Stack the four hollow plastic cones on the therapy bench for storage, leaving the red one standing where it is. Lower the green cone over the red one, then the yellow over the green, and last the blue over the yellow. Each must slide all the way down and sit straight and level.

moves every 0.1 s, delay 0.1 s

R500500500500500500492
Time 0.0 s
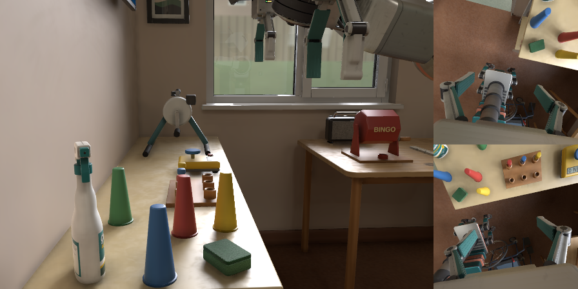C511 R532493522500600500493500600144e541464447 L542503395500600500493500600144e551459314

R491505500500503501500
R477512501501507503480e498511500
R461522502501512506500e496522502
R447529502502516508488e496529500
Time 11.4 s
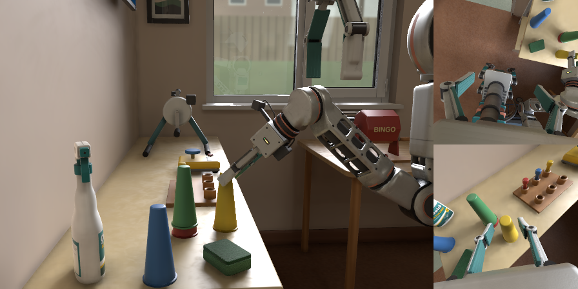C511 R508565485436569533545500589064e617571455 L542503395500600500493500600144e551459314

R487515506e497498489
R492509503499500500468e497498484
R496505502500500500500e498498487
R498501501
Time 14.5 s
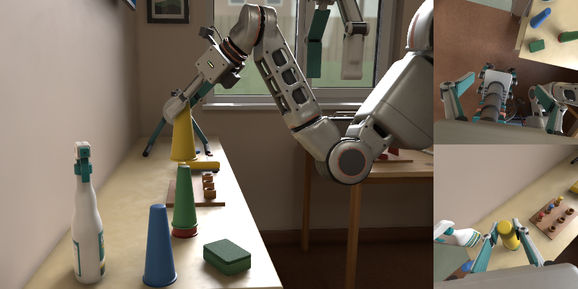C511 R478522479435569531543500590037e567547450 L542503395500600500493500600144e551459314

R501539501e523522509
R501559501498500500500e536532510
R501569501e543534507
R501567500e543530504
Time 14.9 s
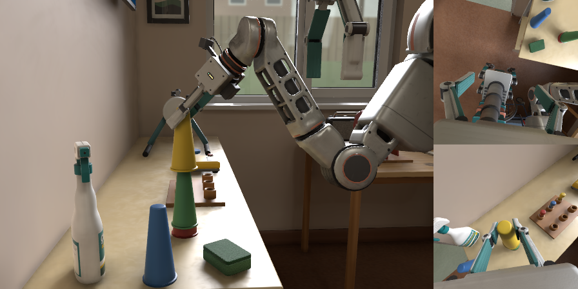C511 R478531479435570531543501590037e572552452 L542503395500600500493500600144e551459314

R501562500e539525502
R501548500e530518501
R501535500
R500521500
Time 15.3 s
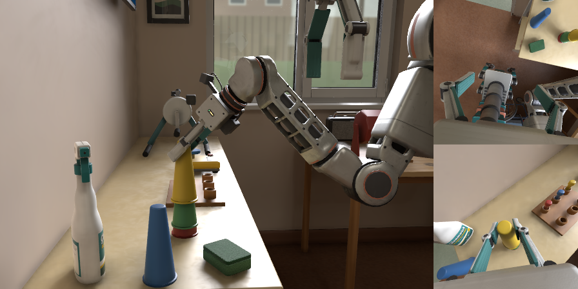C511 R478550479435570530543501590037e584560453 L542503395500600500493500600144e551459314

R500512500
hold
R500503499500500500515
hold
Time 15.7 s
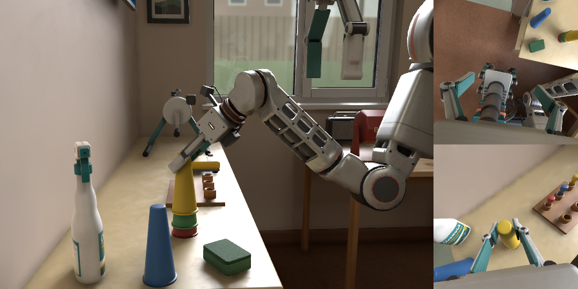C511 R478556479435570530543502590037e587562453 L542503395500600500493500600144e551459314

hold
R500500500
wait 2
R510489496
R521478490500499500500
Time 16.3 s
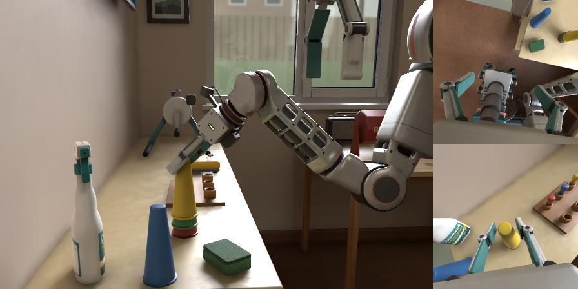C511 R478556479435570530543502590052e588562452 L542503395500600500493500600144e551459314

R531467481500494500500e505501494
R535465472500487500500e505502497
R528474460501481499500e507503498
R517488449501477499506e509504496
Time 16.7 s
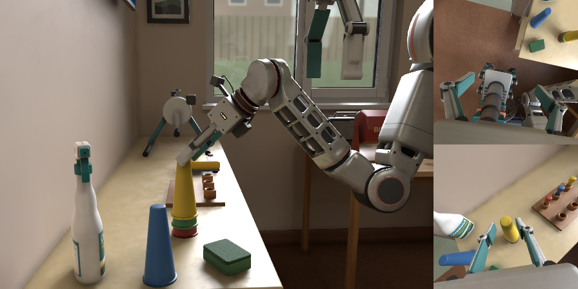C511 R486548475433569527539502592052e589562451 L542503395500600500493500600144e551459314

R505503440501475499500e510504494
R497512437500474499509e511503493
R492518436500474499500e510503492
R490520436500474499505e508501492
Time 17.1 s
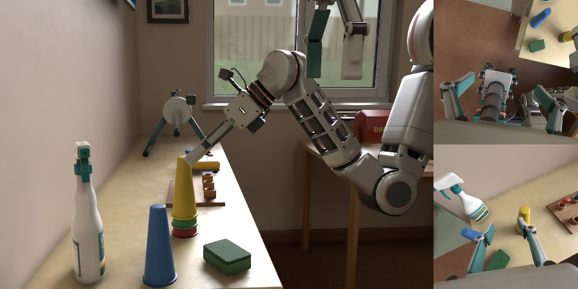C511 R489546458429570511516500599064e592563449 L542503395500600500493500600144e551459314

R489521436500474499500e506501492
R489520438500474500503e504500493
R491518445500477500500e502499494
R493516454499480500500e500499495
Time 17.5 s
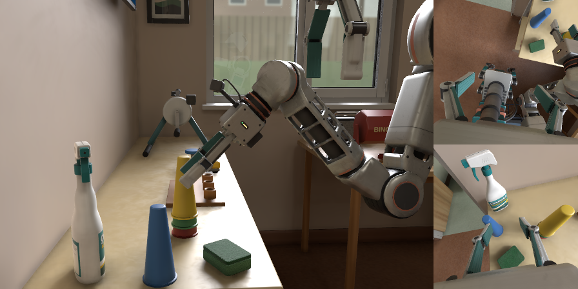C511 R486552439430571492489500599072e594563447 L542503395500600500493500600144e551459314

R495510469499487500500
R497506482
hold
hold
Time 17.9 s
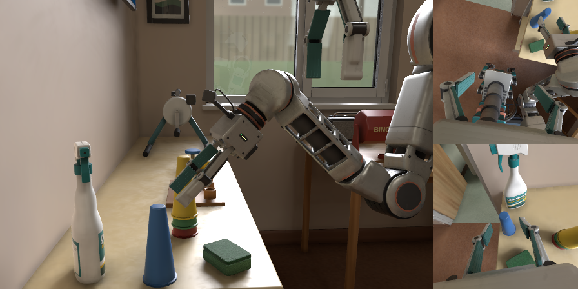C511 R484556428432571480472500596072e594563445 L542503395500600500493500600144e551459314

hold
hold
R489511497500500500494
R479522494500500500492
R470531491e494496494
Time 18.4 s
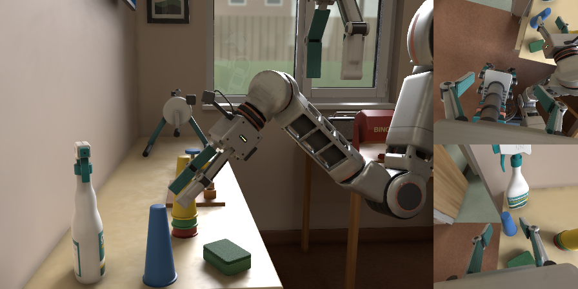C511 R483557427432570479471500596072e594563445 L542503395500600500493500600144e551459314

R468533490e491497505
R473529491e491498509
R479523494
R486515496
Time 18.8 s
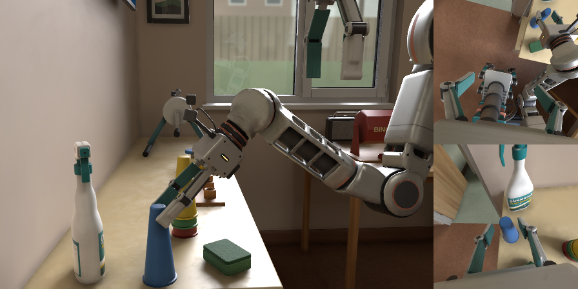C511 R474566424433571479471500596064e591562444 L542503395500600500493500600144e551459314

R491509498500500501469
hold
hold
R500500500
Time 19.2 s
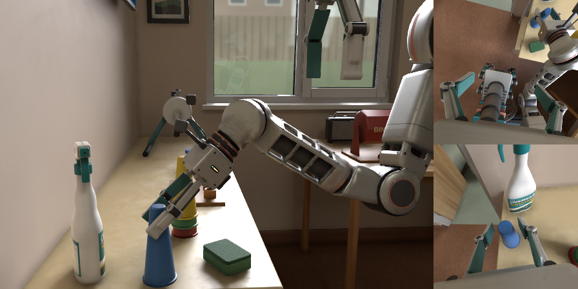C511 R471570423432570479471500596063e590561445 L542503395500600500493500600144e551459314

hold
hold
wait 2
R500485500
R500469500e485493504
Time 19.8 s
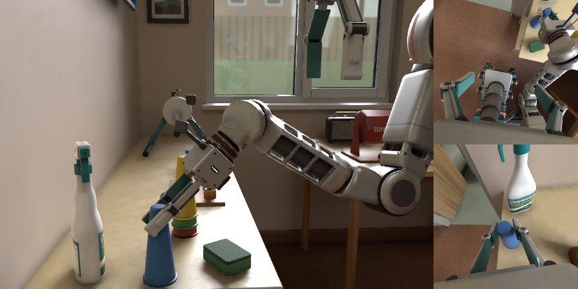C511 R471570423432570479471500596037e591561444 L542503395500600500493500600144e551459314

R499448501500501500500e474488506
R500436502500502499500e466484509
R500429505e461480512
R501427510500502500500e459477517
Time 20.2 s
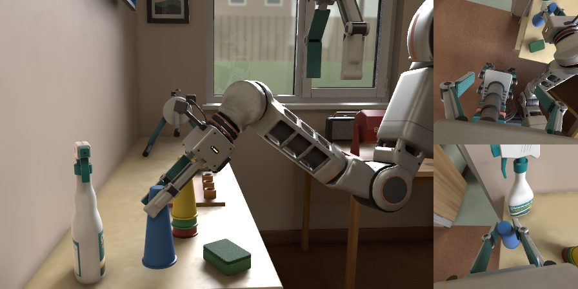C511 R471558423432570480472500596037e585559446 L542503395500600500493500600144e551459314

R502429519500502500500e458475524
R504432528500502500500e459474531
R505439540500502500500e462475539
R506446549500503500500e467477547
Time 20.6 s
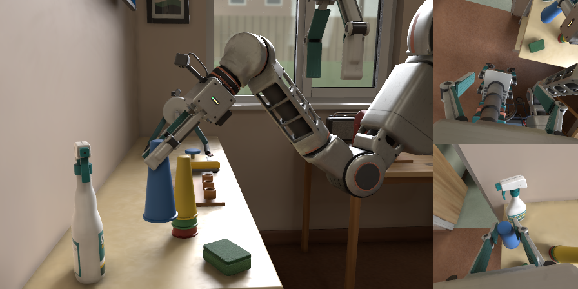C511 R471537428431570482474500597037e573552452 L542503395500600500493500600144e551459314

R507456559e475481552
R508466565500503500500e483484554
R509476569e492488554
R510483571500502500500e498492552
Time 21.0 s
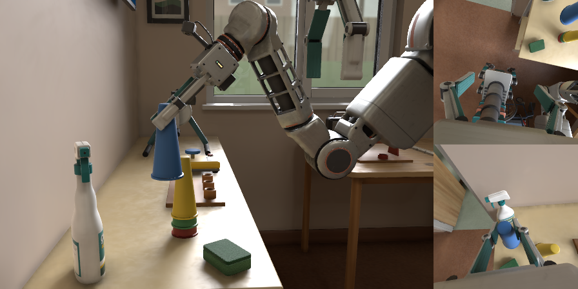C511 R473522444431570484477500597037e564546467 L542503395500600500493500600144e551459314

R510488570500502500500e503494548
R509491567500502500500e505495543
R508494558500502500500e506496536
R506495547
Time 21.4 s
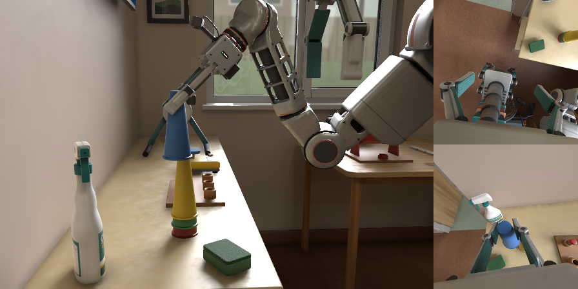C511 R476517465430570485479500598037e564544481 L542503395500600500493500600144e551459314

R504497531
hold
R501500507
hold
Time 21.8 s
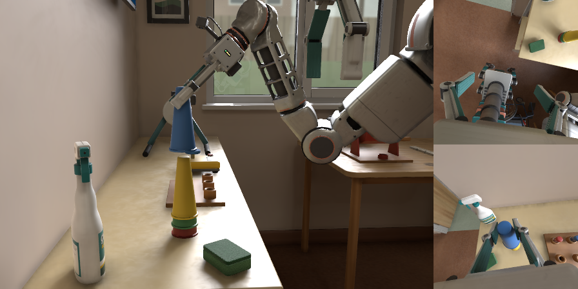C511 R478516477430570485480500598037e566543488 L542503395500600500493500600144e551459314

hold
hold
R500519501500501499500
R499539501499501499500
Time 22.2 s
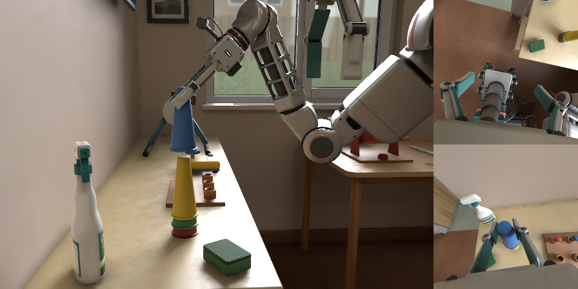C511 R478516478430570486480500598037e566543489 L542503395500600500493500600144e551459314

R499559501e526536451
R500568501e530537434
R501568500
R501563500
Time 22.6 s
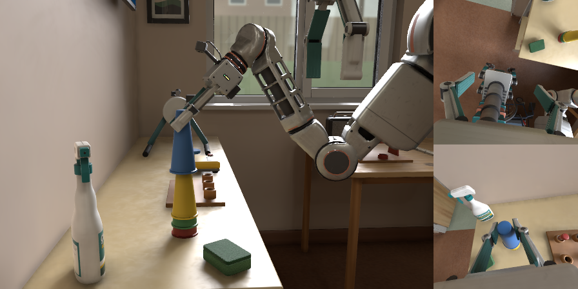C511 R477532478431570485480502598037e572552478 L542503395500600500493500600144e551459314

R501550500
R501536500
R501522500e511507492
R500512500e507505503
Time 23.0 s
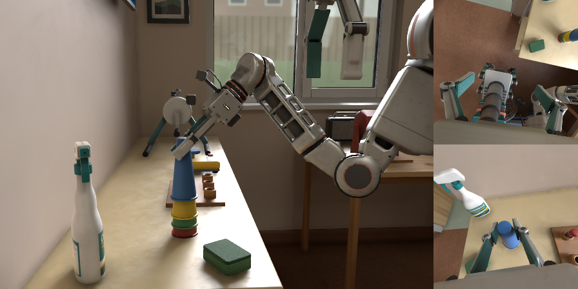C511 R478548478431571485481501598037e580558463 L542503395500600500493500600144e551459314

R500506500e504503507
R500503501500499500515e502501505
Re501500502
R500500500
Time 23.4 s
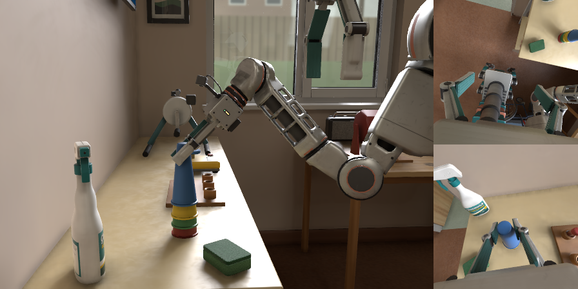C511 R478550478431571485481501598037e582559464 L542503395500600500493500600144e551459314

hold
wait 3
R500499500500501500480
hold
R500498500
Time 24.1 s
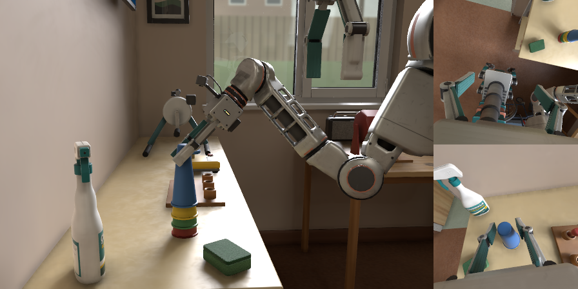C511 R478550478431571485480501598052e582559464 L542503395500600500493500600144e551459314

hold
hold
hold
R500499500e498498496
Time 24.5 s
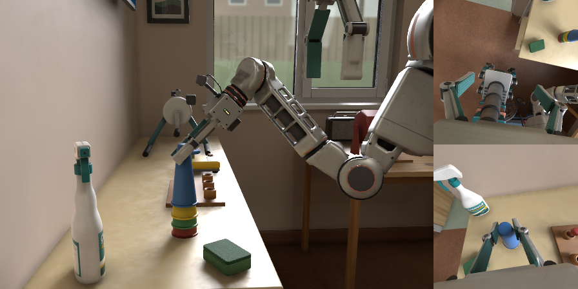C511 R478549478431571486481501598036e581559464 L542503395500600500493500600144e551459314

Re497498495
R500498500
hold
hold
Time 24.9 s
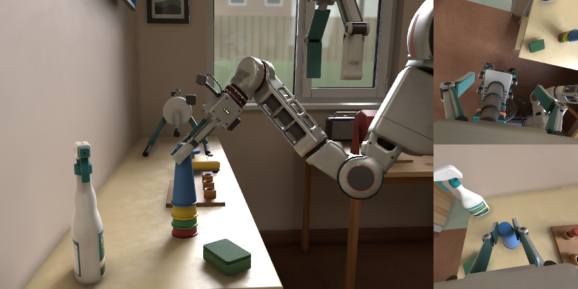C511 R478549478431571486481501598036e581559462 L542503395500600500493500600144e551459314

R500499500
R500499500500501500500
R500499500500507500500e502501498
R500499501500514500500e505503496
R501500500500514500500
